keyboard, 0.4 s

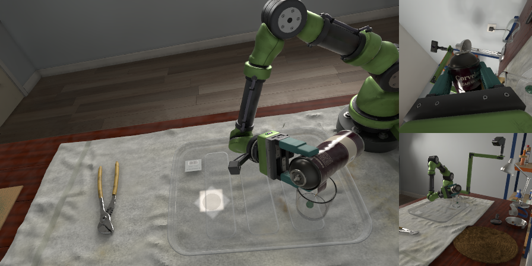R 138 435 308, 54 -36 -76, -2 90 -44, 64. Camera 615, -13 69 71, 98 18 0

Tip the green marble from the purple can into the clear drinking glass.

> x10
